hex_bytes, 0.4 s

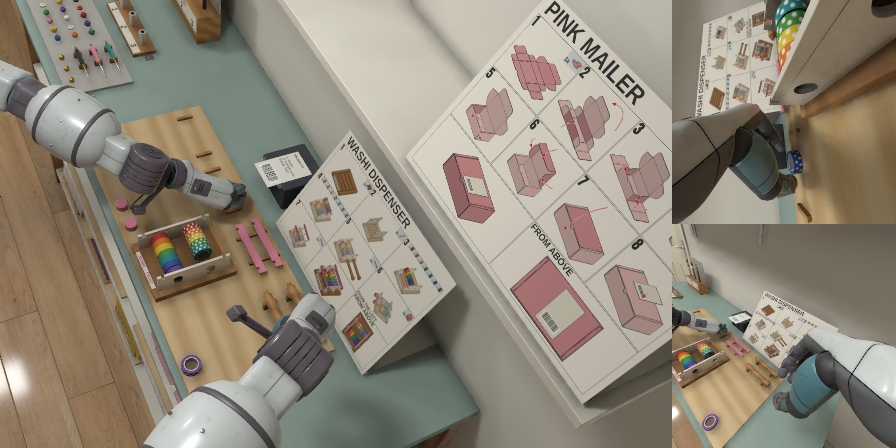R 87 1093 599, -24 95 20, 64 0 77, 26, tips 21 35 153, 30 81 155, 6 81 155. L -44 1347 1115, 29 64 71, -93 1 38, 28, tips 21 -25 153, 22 -92 155, 8 -54 92. Base. Camera 1388, 12 79 61, 99 -16 0

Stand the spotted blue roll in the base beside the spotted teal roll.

800800800800800800C7480080080080080080080080080087280B85E7F77F980AC43800800800800800800800800800800800800
